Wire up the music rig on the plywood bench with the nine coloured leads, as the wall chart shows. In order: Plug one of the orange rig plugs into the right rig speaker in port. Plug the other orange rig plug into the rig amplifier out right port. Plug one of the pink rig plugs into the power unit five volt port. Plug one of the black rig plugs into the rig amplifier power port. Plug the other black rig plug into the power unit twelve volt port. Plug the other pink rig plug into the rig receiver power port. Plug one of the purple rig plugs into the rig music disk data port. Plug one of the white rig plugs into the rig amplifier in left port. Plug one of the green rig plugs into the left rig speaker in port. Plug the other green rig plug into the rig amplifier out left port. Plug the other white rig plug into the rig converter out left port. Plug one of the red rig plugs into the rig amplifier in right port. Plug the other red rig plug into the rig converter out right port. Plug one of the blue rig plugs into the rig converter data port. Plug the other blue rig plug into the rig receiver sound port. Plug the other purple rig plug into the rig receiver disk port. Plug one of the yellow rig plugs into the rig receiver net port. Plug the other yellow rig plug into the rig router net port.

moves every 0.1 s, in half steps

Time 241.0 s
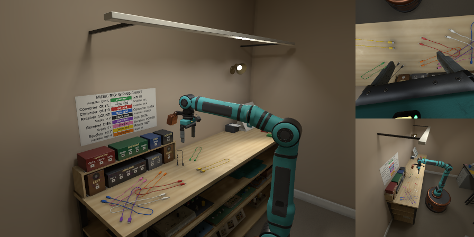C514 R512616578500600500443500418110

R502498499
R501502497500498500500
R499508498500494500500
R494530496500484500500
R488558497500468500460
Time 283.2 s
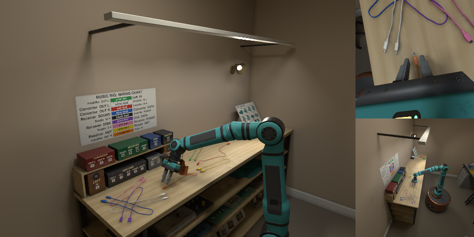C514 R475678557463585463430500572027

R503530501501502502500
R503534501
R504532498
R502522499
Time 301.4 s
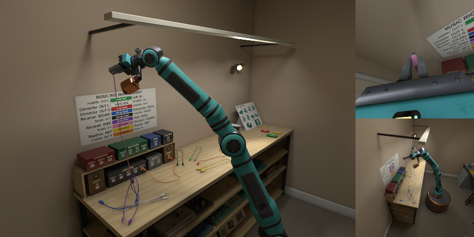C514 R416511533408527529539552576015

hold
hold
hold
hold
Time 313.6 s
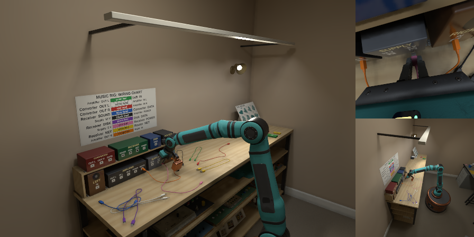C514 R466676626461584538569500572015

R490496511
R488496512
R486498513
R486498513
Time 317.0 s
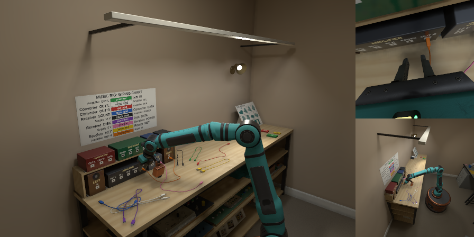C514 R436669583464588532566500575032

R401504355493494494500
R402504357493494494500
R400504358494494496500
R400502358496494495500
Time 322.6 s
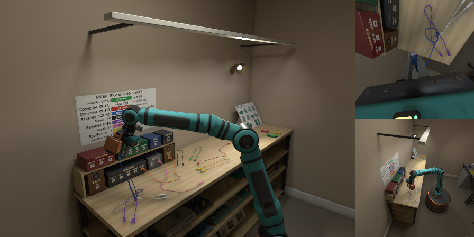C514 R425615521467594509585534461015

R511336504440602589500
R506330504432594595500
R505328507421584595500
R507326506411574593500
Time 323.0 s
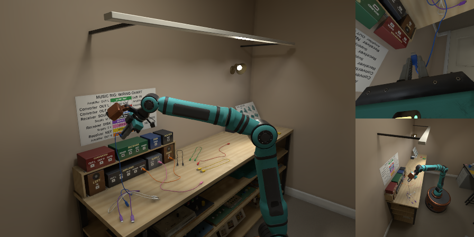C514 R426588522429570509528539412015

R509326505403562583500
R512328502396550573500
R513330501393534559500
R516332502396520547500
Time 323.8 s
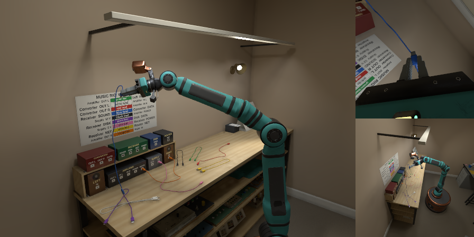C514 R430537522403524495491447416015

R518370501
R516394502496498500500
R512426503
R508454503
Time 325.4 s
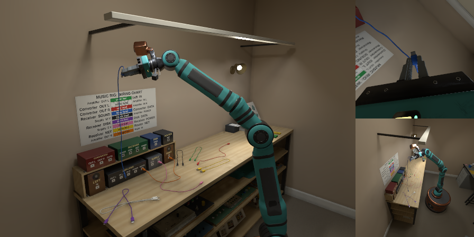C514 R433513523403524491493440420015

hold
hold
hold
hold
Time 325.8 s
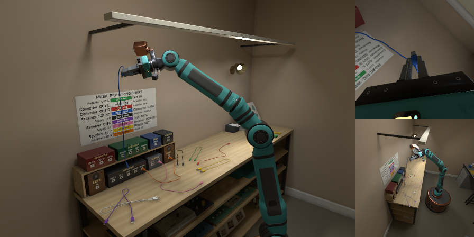C514 R433513523403524491493440420015

hold
hold
R505498502
R512498508500502500500
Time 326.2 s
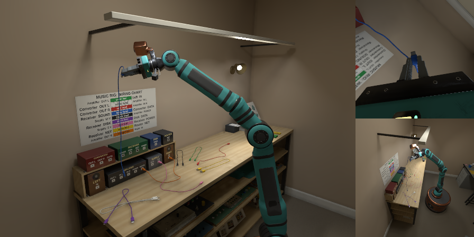C514 R433513523403524491493440420015

R524500520503504501500
R549502542506508499500
R573506569511514500500
R601508594515520500500
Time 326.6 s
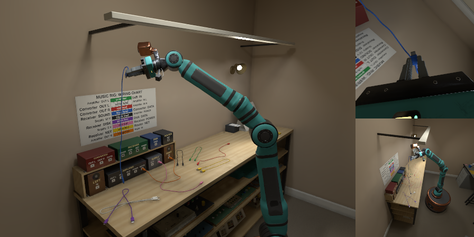C514 R438514528403524495490442419015

R620510612516524502500
R631514622515528500500
R633516628513530499500
R634518630509532496500
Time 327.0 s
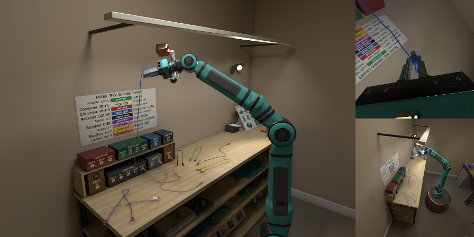C514 R459516547403523511479449417015

R634518630508534492500
R637518631506536489500
R639518630504536485500
R640518629503538481500
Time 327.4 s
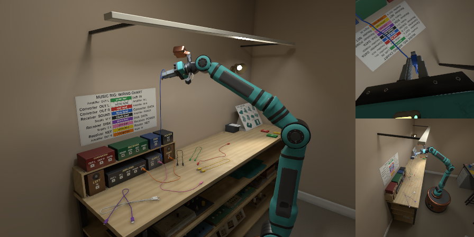C514 R481520568408526529461453421015

R640520629501538478500
R640522629502538475500
R640522629502538473500
R641520626499538472500
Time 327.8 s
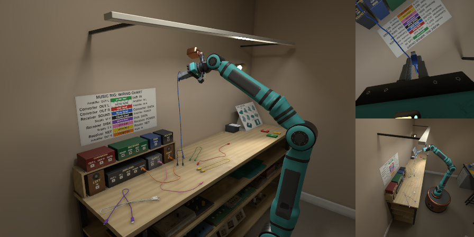C514 R504523589420537547441459430015

R643520626498538470500
R641520626497538473500
R642520628497536473500
R643518626496536476500
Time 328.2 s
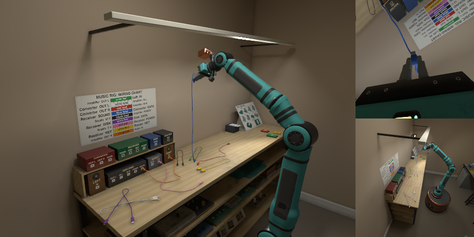C514 R527527609437549560423468445015

R645518625496534476500
R644520623495534478500
R644520623493532479500
R643520624491532480500
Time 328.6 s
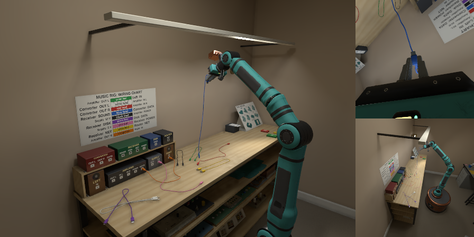C514 R547530627453557568412476459015

R642518622492530482500
R642518622490530482500
R643518619489528485500
R643518619487528486500
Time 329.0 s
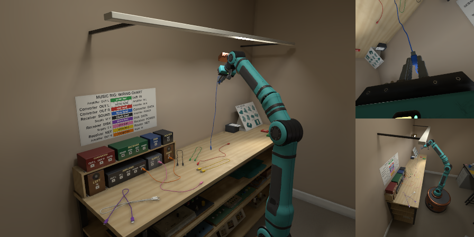C514 R573534649472565570404484477015

R640518618486528488500
R636518614486526488500
R628518606485526491500
R613520591483524496500
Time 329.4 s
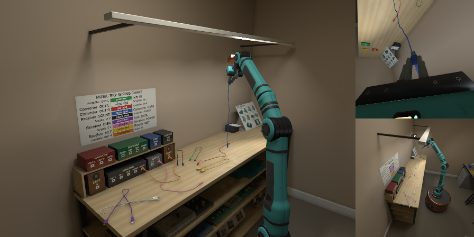C514 R596537668486572568401488492015

R595524574482522499500
R572538552480520504500
R551556528478518505500
R527582502478518509500
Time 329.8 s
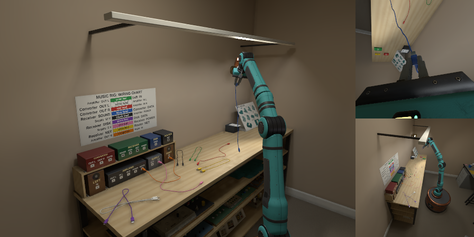C514 R609543678492579561401486505015

R503606477474516511500
R479624452471516514500
R461634434468516516500
R445640417466516517500
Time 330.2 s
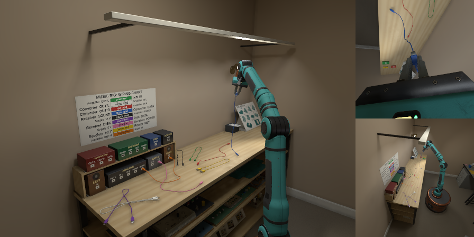C514 R607563673491587549403480517015

R436640406461514517500
R430640397457514516500
R427640396454514515500
R426640395452516514500
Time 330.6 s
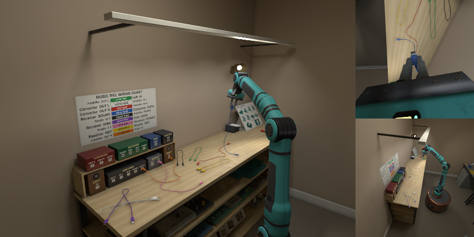C514 R596587658485595529408476530015

R426638395451516512500
R426636393452516510500
R426636395454516509500
R424636395455518506500
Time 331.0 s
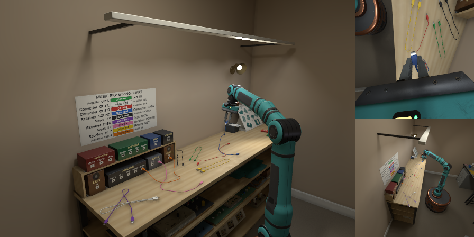C514 R583610641481598505413480545015

R426636395457518506500
R425636397460520502500
R426634399461520501500
R426634399468520501500
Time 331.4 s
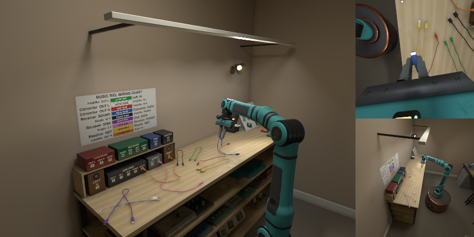C514 R571633624478596484419491558015

R427634401472518501500
R428636403480516500500
R427636405485512500500
R428638409492508501500
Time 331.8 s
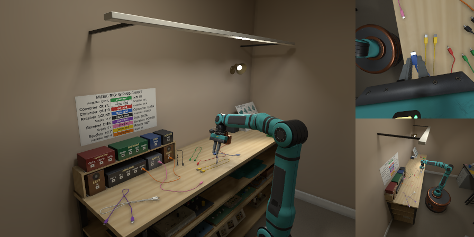C514 R558656609476593473425499566015

R432636414
R443624429
R457606445
R472576466
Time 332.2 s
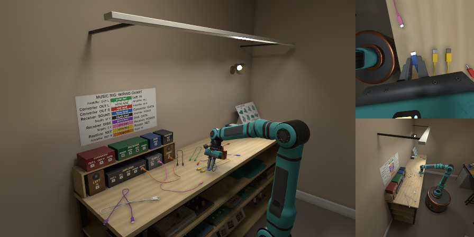C514 R549676597475593472426500567015

R485550480
R494526492
hold
R500502500500500500500
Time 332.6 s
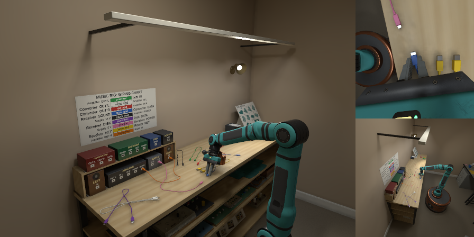C514 R546685594475593472426500567015

hold
hold
hold
hold
R498498496
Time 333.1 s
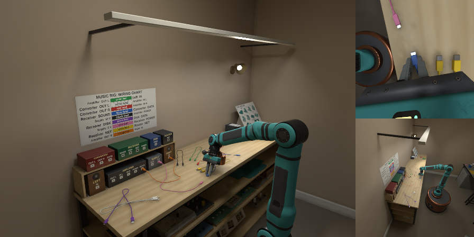C514 R546685594475593472426500567015

hold
hold
hold
hold
R499498498500500500515
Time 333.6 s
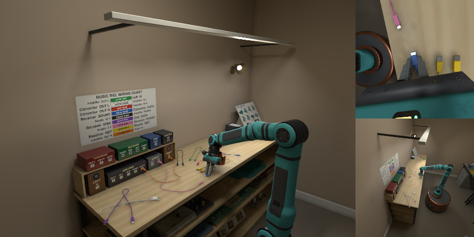C514 R546685594475593472426500567015

hold
hold
R502498499
hold
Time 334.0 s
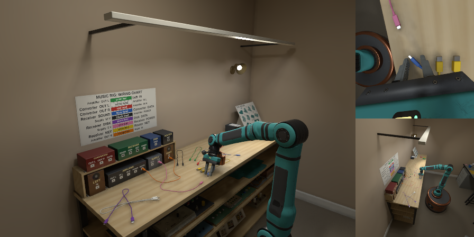C514 R546685594475593472426500567030

hold
R501494497
R499490498
R498478501
R494468507500498500500
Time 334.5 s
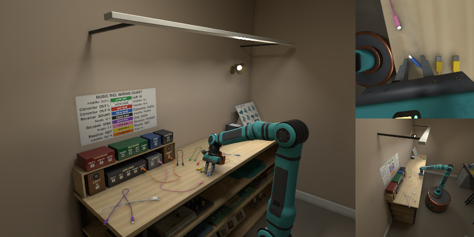C514 R546684594475593472426500567030

R477462523499490503500
R454464544495482504500
R424468572492472506500
R403474594490464507500
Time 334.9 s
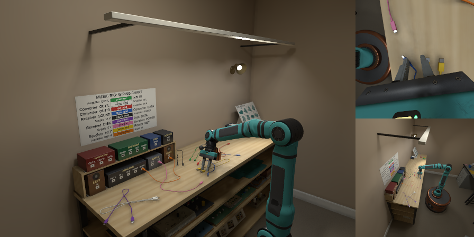C514 R540678600476592468421500561030

R389476611488458507500
R382478616488456507500
R381484619488456507500
R386488614487458506500
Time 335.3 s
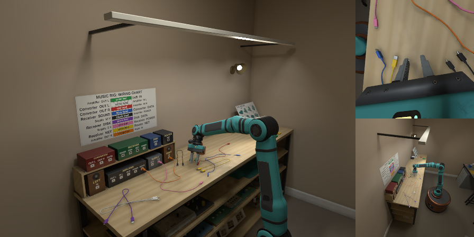C514 R521674619482588457408500540030

R399498598489464505500
R418508579491470504500
R448514551493480503500
R472514527
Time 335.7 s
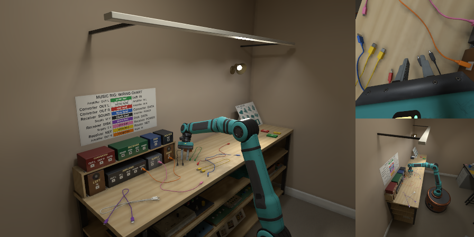C514 R508675633488586450403500523030

R489510509
R496506502
hold
hold
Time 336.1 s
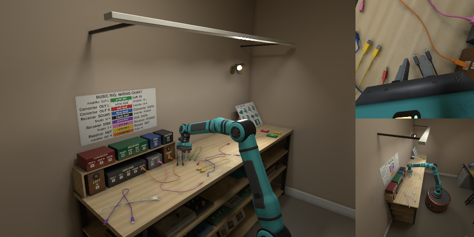C514 R505677636489585448402500520030

hold
hold
R499502498
R499508498
R499520498
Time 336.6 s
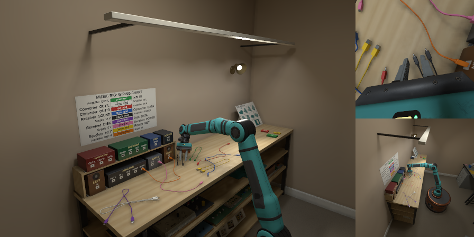C514 R505678636489585448402500520030

R499530498
R499534498
R499532498
R501522497
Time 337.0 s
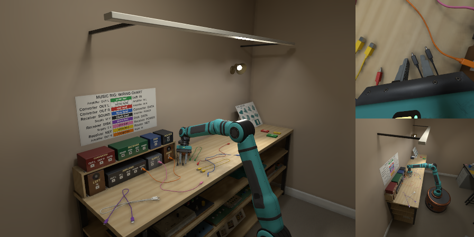C514 R505683636489585448402500520030

R501512497
hold
hold
R499498498502500499470
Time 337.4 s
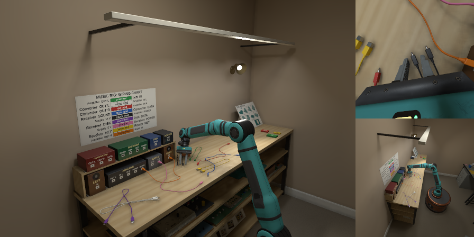C514 R505685636489585448402500520030

hold
hold
hold
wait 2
R506494493
